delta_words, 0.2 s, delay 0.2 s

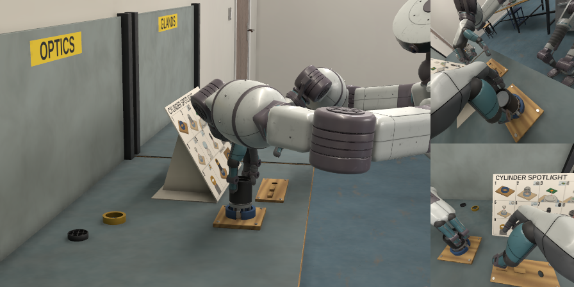R 132 457 1932, -17 84 -52, -95 -1 31, 48, tips 21 11 153, 21 104 155, 8 55 93. L 70 497 1741, 0 100 -2, -47 -1 -88, 66, tips 22 -13 154, 34 -100 155, 9 -100 155. Base. Camera 600, 0 22 97, 100 -1 0

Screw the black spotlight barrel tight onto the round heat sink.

R right 0 tipaway 0 open 1t500500500i500500500m500500500 L up 1 ccw 38 tipleft 1 close 2t500498500i500500500m500500500 B500500500
